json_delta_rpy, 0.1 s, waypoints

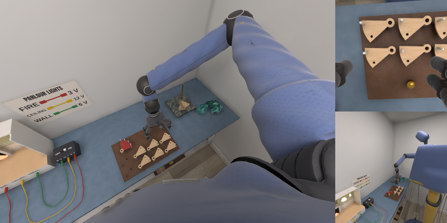R 513 -61 175, -12 -6 -99, -17 98 -4, 118, tips 0 -71 176, 15 69 178, -15 69 178. Base. Head -14 54. Camera 129 -23 935, 56 -14 -82, -25 -97 0

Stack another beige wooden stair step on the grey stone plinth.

{"arm": {"position": {"x": -56.5, "y": 63.7, "z": -33.0}, "rotation": {"roll": 0.4, "pitch": -3.1, "yaw": 15.3}, "grip": 0.78, "thumb": {"thumb_x": 0.0, "thumb_y": -1.5, "thumb_z": -0.2}, "index": {"index_x": 0.0, "index_y": 0.6, "index_z": -0.4}, "middle": {"middle_x": 0.0, "middle_y": 1.3, "middle_z": -0.1}}, "base": {"forward": 0.0, "left": 0.1, "turn_left": 0.0}, "head": {"pan": 0.4, "tilt": -0.2}}
